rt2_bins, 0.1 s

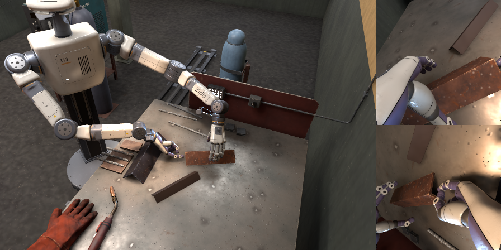R 564 298 70, 24 97 -8, 43 -18 -88, 0, tips 33 78 94, 29 110 121, 5 41 64, -10 38 59, -22 37 55. L 667 409 53, -8 -17 -98, -87 50 -2, 96, tips 15 18 119, 21 -112 120, 4 -113 121, -13 -113 118, -28 -111 97. Base. Camera 1371 -238 1091, -60 43 -68, 57 82 2

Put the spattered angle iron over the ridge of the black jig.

0 130 131 128 128 128 128 255 128 128 128 128 128 128 128 128 128 128 128 128 128 128 128 128 128 126 128 128 128 0 128 128 128 128 128 128 128 128 128 128 128 128 128 128 128 128 128 128
